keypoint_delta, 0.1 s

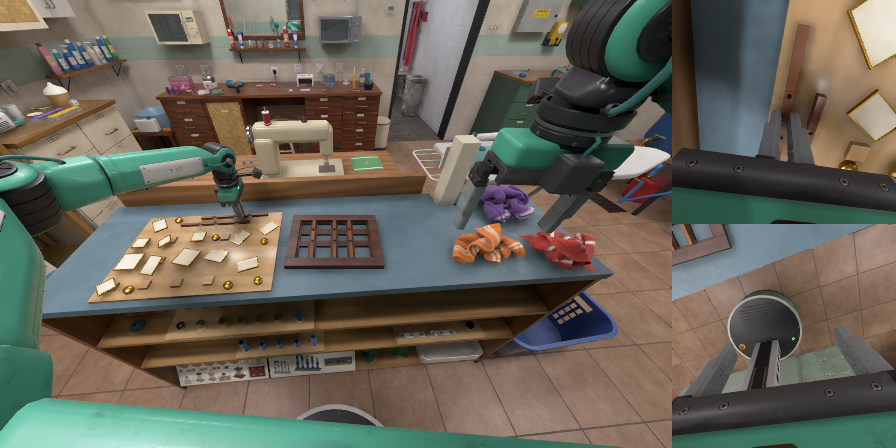R 239 215 233, 0 100 0, 100 0 -6, 110. L -328 506 582, 1 100 0, 9 0 -100, 8. Base. Camera 530, 0 69 72, 100 0 0

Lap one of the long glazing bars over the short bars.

R500500500500500500500500500 L501478499499501508500500492 B500500500
